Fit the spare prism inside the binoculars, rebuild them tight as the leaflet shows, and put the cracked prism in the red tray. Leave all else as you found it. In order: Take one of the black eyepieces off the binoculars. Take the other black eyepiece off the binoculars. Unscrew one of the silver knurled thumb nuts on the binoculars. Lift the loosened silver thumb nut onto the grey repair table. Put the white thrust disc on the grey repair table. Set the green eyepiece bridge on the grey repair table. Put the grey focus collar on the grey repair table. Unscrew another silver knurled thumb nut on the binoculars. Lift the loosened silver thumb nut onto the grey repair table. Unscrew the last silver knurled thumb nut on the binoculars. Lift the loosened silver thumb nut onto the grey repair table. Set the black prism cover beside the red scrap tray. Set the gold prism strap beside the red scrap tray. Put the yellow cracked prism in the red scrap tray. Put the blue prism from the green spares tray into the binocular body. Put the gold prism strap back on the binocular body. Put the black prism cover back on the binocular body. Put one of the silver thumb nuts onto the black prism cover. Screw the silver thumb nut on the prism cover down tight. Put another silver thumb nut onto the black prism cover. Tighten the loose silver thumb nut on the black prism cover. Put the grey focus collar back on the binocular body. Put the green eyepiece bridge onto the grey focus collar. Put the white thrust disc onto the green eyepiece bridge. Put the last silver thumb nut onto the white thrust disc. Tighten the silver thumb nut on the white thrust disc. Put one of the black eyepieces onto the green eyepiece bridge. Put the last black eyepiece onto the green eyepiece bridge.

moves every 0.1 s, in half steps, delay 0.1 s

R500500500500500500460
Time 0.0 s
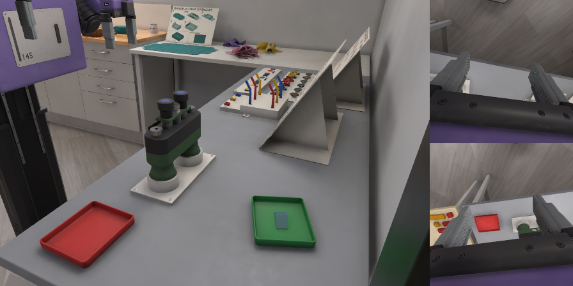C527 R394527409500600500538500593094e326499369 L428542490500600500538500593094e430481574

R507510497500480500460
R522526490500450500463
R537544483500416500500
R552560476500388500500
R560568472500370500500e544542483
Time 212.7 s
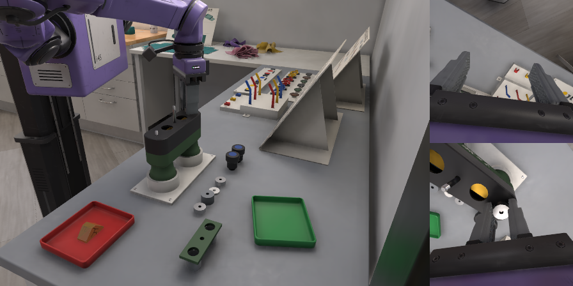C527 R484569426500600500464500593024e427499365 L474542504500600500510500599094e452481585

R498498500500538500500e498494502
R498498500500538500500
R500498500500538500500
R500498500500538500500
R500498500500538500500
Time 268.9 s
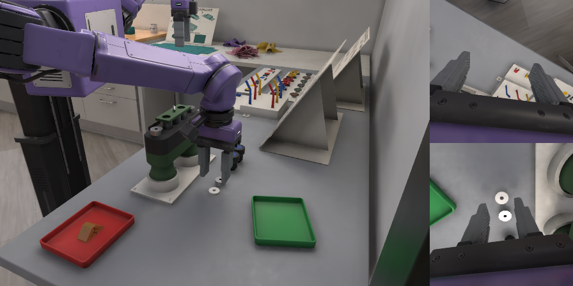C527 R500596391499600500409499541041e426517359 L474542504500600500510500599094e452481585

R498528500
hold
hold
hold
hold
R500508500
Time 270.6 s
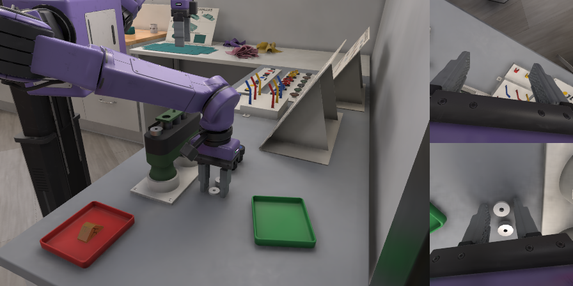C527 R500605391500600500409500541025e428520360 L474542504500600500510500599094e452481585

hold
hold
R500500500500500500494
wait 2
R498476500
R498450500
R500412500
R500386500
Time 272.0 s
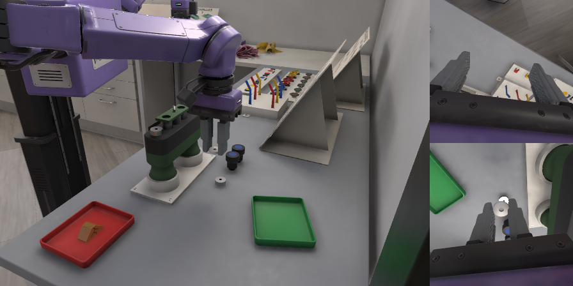C527 R499573391501600500409500541024e422512359 L474542504500600500510500599094e452481585

R452370538e471464499
R426396559e462474495
R407426575e460486492
R398464583
R399494581
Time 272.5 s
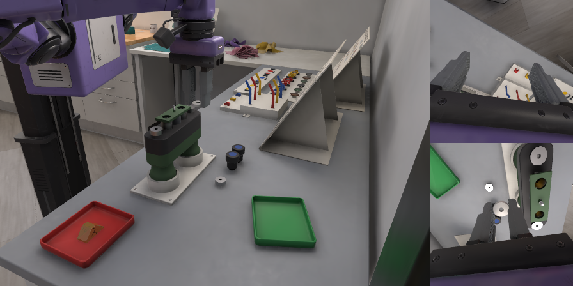C527 R488554400501600500409501541024e417507358 L474542504500600500510500599094e452481585

R424522560
R450536538
R475534519
hold
R496510503500500500500
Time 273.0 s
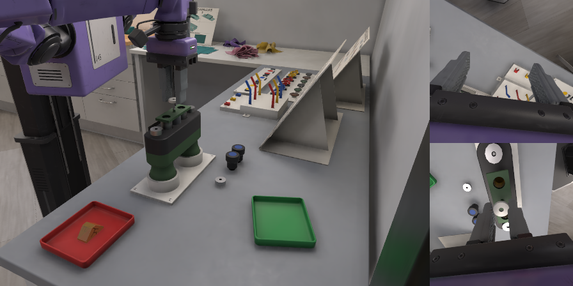C527 R477558409500600500409500541024e412509356 L474542504500600500510500599094e452481585

hold
hold
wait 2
R500502500
R500506500
R500510500
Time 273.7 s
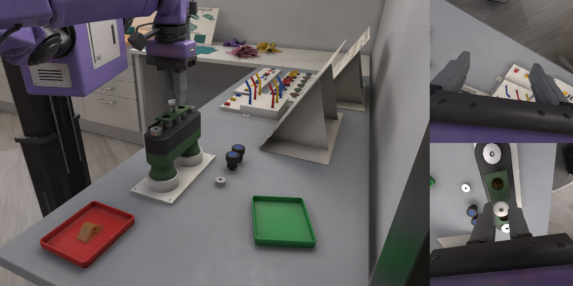C527 R476558409500600500409500541024e412509356 L474542504500600500510500599094e452481585

R500512500
R500514500
R500514500
R500516500
R498516500
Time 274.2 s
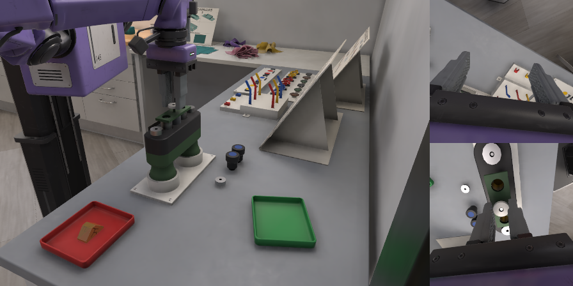C527 R476561409500600500409500541024e412510356 L474542504500600500510500599094e452481585

R498516500
R500512500
hold
hold
hold
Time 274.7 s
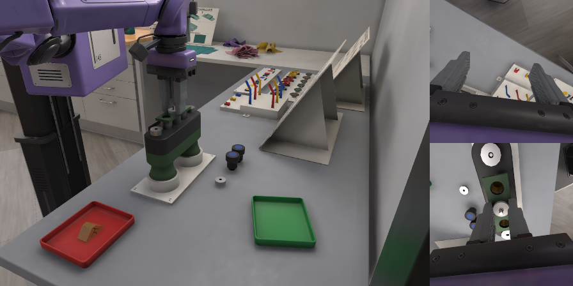C527 R476563409500600500409500541024e412511356 L474542504500600500510500599094e452481585

R500500500500500500517
hold
hold
hold
R500496500
R500476500
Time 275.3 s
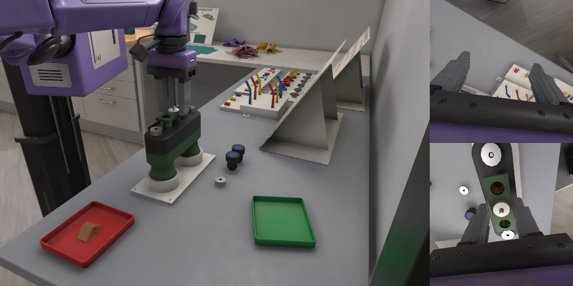C527 R476563409500600500409500541041e412511356 L474542504500600500510500599094e452481585

R508454498
R538442487
R572446472
R606474459e560472525
R623510452
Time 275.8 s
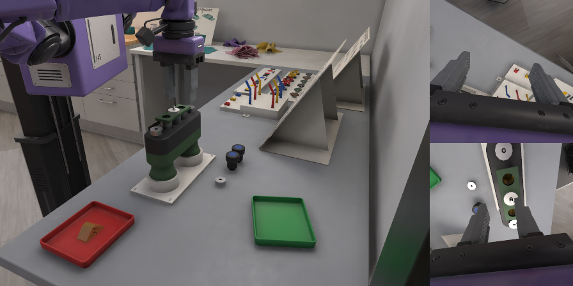C527 R484555406500600500409500541041e416506358 L473542504500600500510500599094e452481585

R616548455
R596578461
R568602473
R543618481
R522626490e524544499
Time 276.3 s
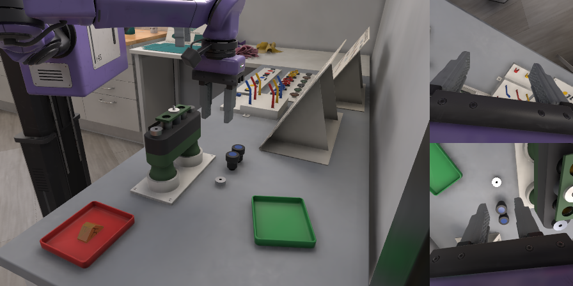C527 R502568400499600500409499541041e428507362 L474542504500600500510500599094e452481585

R511630494
R504632497
R500628500
R498612500
R498588500
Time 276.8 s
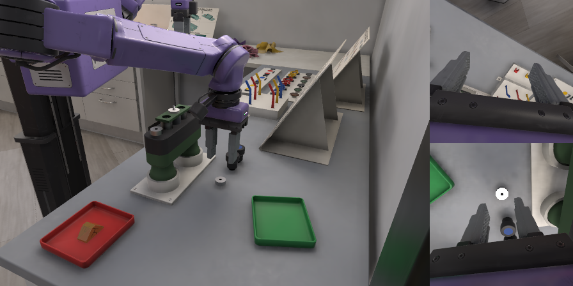C527 R504590399499600500409499541041e431514362 L474542504500600500510500599094e452481585

R498558500
hold
hold
hold
hold
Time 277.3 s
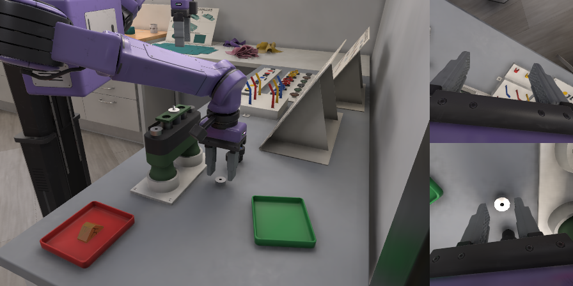C527 R504599399500600500409500541041e433517363 L474542504500600500510500599094e452481585

hold
R498512500
R498524500e502514500
R498532500
R500530500
hold
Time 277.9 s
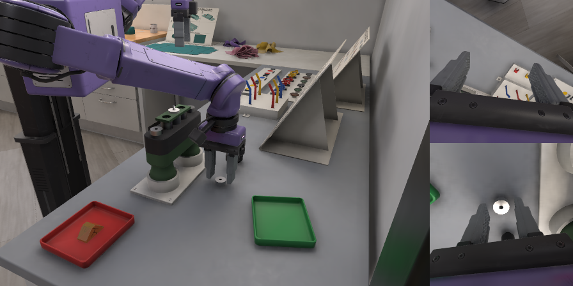C527 R503602399500600500409500541041e433518363 L474542504500600500510500599094e452481585

R500510500
hold
hold
hold
R500500500500500500479
hold
